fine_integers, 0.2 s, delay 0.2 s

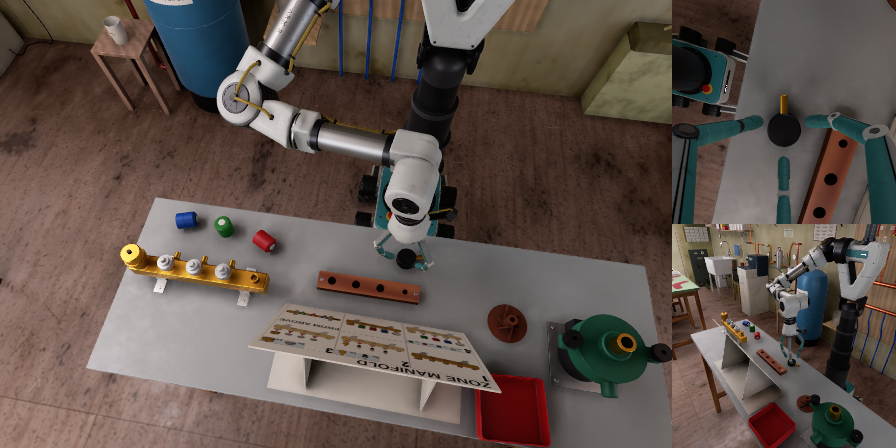R 430 -25 43, -2 11 -99, 97 -24 -5, 59, tips 0 -36 200, 31 18 200, -31 18 200. Base. Camera 825 -108 947, -44 -9 -89, -18 98 -2
42983,-2518,4317,-23943,-18696,-751,5876,0,-3569,19957,3099,1793,19987,-3116,1771,19975,0,0,0

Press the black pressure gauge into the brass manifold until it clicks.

42996,-2416,2541,-23984,-18722,-658,5805,0,-3426,19957,2956,1702,19987,-2977,1722,19975,8,2,0
